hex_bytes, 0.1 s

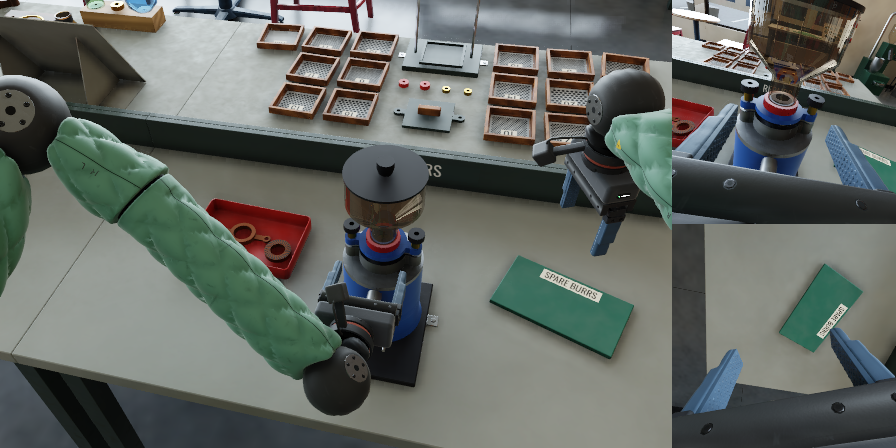R 340 675 638, 0 100 -1, -18 1 98, 90. L 24 757 614, 24 15 96, 97 0 -24, 90. Base. Camera 1016, -3 72 69, 100 4 0

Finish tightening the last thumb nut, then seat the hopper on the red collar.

done
